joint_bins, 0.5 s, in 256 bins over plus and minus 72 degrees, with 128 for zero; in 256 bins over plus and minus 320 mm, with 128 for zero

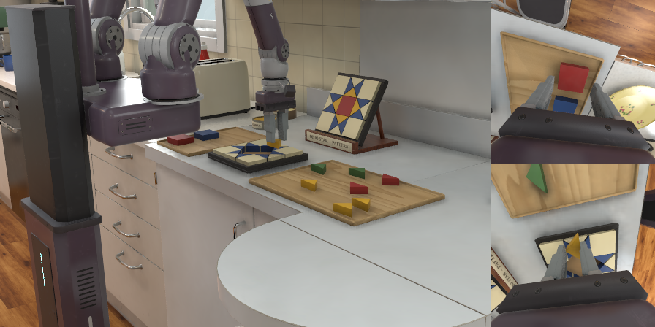R joints -18 24 41 88 -2 27 -69, 418 -75 81, -1 -2 -100, -100 3 0, 28. L joints 24 28 31 112 2 9 -23, 343 311 58, 1 0 -100, -5 100 0, 70. Torso joints 839. Base. Camera -617 -1461 499, 54 80 -27, 82 -57 -4

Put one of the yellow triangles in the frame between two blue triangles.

115 148 118 106 129 141 138 66 128 128 128 128 128 128 128 190 128 128 128 128
